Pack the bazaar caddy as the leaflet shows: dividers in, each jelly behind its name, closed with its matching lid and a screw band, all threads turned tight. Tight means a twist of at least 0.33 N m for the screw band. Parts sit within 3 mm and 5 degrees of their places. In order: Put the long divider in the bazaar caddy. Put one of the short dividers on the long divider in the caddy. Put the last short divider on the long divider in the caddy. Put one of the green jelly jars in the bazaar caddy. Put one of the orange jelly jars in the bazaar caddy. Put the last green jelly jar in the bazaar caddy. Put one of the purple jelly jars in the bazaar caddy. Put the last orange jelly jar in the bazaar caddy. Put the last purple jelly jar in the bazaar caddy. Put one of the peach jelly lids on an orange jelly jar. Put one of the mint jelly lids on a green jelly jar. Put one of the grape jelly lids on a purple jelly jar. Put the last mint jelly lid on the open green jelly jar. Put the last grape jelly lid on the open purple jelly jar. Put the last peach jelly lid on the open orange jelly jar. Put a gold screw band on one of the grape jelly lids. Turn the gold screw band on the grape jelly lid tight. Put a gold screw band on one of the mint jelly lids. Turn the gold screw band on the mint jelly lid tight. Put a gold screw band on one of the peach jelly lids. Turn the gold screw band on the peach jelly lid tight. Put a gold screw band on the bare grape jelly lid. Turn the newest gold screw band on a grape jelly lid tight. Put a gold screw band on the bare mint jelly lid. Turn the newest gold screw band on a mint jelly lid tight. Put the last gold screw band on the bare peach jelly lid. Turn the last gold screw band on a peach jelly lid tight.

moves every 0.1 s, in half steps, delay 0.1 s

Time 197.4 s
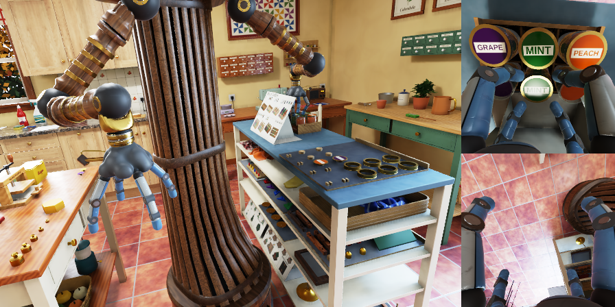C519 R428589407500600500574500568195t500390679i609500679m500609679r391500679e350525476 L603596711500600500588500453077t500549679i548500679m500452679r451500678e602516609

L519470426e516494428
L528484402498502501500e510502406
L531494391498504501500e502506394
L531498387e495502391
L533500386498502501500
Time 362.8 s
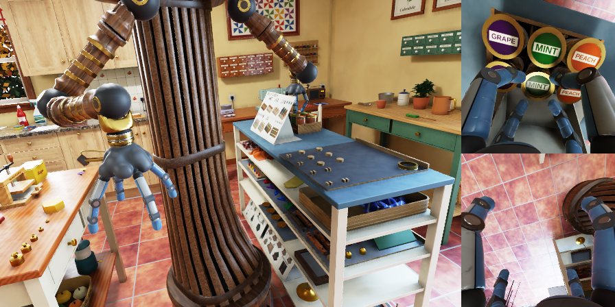C519 R428589407500600500574500568195t500390679i609500679m500609679r391500679e350525476 L603592713501600500598499479060t500540679i542500679m500460679r460500679e593526609

L496498502500398500500t500499500i499500500m500501500r500500501
L498498501500398500500i499500500r501500500
L498498501501398502500t500489497i485500495m500514495r515500495
L498498501501398502500t500500501i500500501m500500501r501500500
L497498499500408500500t500501500i500500501m500500501r501500500
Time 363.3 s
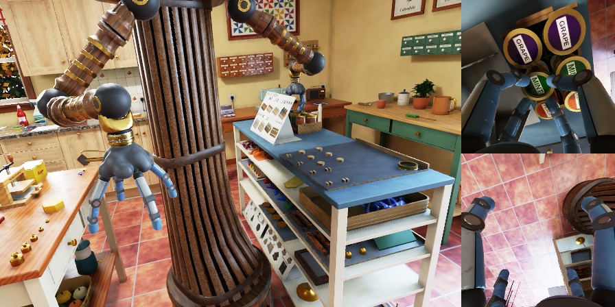C519 R428589407500600500574500568195t500390679i609500679m500609679r391500679e350525476 L603592713500600500571500570044t500532677i532500676m500469676r469500677e603515609

L498498501500448500500t500494498i492500497m500508497r508500497
L498502501500484500500t500500501i500500501m500499500r498500501
L496514500i502500501m500498501
L496522500501512502500m500494503e494506501
L498514501501550502500e486518498
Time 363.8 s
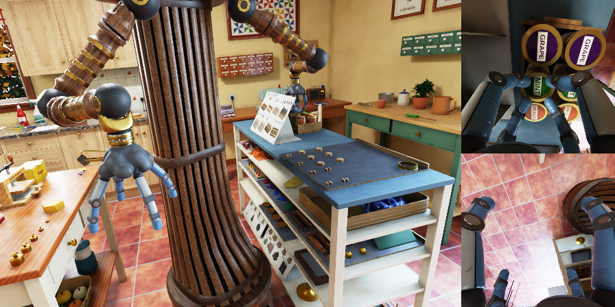C519 R428589407500600500574500568195t500390679i609500679m500609679r391500679e350525476 L603594713500600500545500589047t500534679i533500678m500467678r467500678e606511610

L498508501500586500500
L496508502499600498500i502501501
L496508502499604498500m501498501
L498508501500604500500r498499502
L498508501500604500500i503501502m501497502
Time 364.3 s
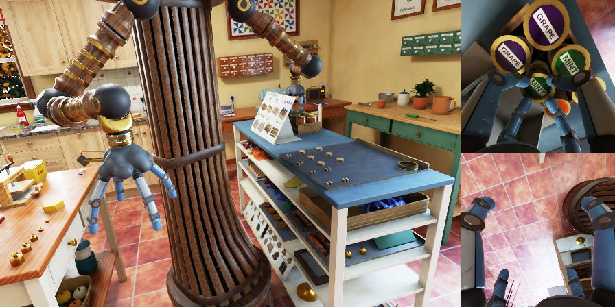C519 R428589407500600500574500568195t500390679i609500679m500609679r391500679e350525476 L603595712500600500596500527048t500535679i533499678m499467678r466500678e599519609

L496508502499606498500r497499502
L497510504499608498500i503502502
L497510504499608498500m501497501
L498510501499608498500i504502502r496499502e461536506
L498510501499608498500m502496502e461532506
